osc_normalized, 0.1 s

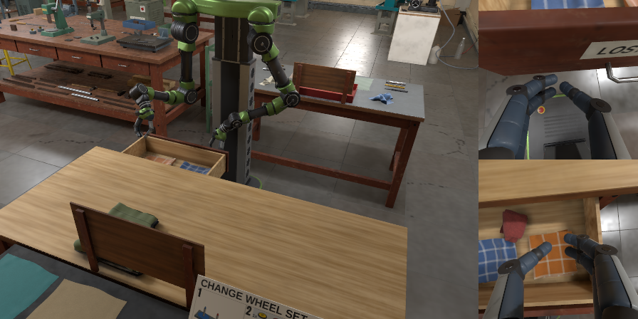R 489 -281 862, 44 -1 -90, -1 -100 1, 18, tips 0 -19 145, 12 17 146, -12 17 147. L 255 31 696, 57 -9 -82, -17 -98 -1, 3, tips 0 11 146, 12 -10 147, -12 -10 147. Base. Camera 1963 831 1832, -80 -30 -53, -37 93 3

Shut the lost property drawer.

[0.000, 0.000, 0.000, 0.000, 0.000, 0.000, 0.71, 0.000, 0.000, 0.000, 0.000, 0.000, 0.000, 0.000, 0.000, 0.000, 0.005, 0.001, -0.001, 0.000, 0.000, 0.000, 0.95, 0.000, 0.000, 0.000, 0.000, 0.000, 0.000, 0.000, 0.000, 0.000, 0.000, 0.000, 0.000]
